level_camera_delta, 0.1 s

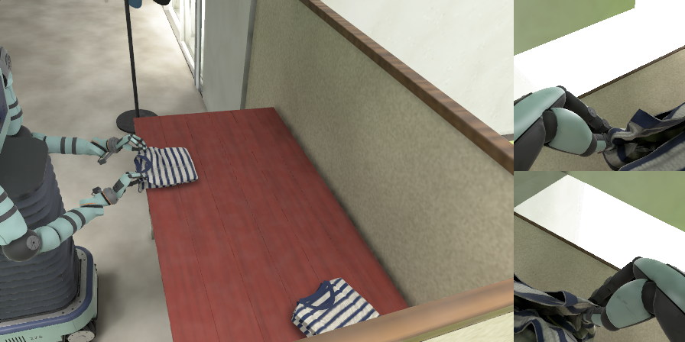R -310 972 1069, 70 31 65, 33 -94 9, 0, tips 12 30 105, 16 42 105, 4 42 106. L -344 973 1244, 94 30 -17, -32 94 -10, 0, tips 12 -32 105, 19 -42 105, 4 -37 104. Base. Camera 1818, 7 64 77, 99 -11 0

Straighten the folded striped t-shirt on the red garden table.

R500500501501500500500t502515495i500492496m501494497 L500500500t502484495i498508497m500502499 B500500500
